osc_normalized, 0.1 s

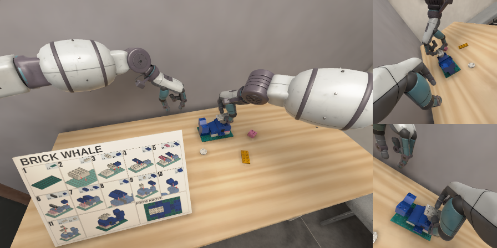R 767 -58 106, -1 1 -100, 92 40 0, 13, tips 24 34 134, 26 80 136, 9 56 79. L 753 172 137, 1 -1 -100, -42 91 -1, 21, tips 21 -29 153, 23 -87 154, 9 -54 93. Base. Head 11 46. Camera 226 15 594, 68 13 -72, 19 -98 0

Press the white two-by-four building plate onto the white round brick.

[0.007, -0.004, 0.000, 0.011, 0.016, -0.028, 1.00, 0.000, 0.000, 0.000, 0.000, 0.000, 0.000, 0.000, 0.000, 0.000, 0.000, 0.000, 0.000, 0.000, 0.000, 0.000, 0.66, 0.000, 0.000, 0.000, 0.000, 0.000, 0.000, 0.000, 0.000, 0.000, 0.000, 0.000, 0.000, 0.000, 0.000]
